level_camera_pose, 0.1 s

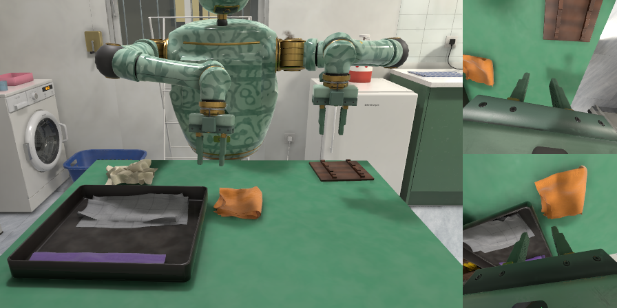R -55 345 861, -4 97 -23, 99 1 -15, 46. L 273 288 940, 0 100 0, 99 0 -12, 41. Base. Camera 479, 0 36 93, 100 1 0
R486586465496597477599501485046 L568572485500600500599500488041 B500500500

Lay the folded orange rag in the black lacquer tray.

R496588465496597477599500484046
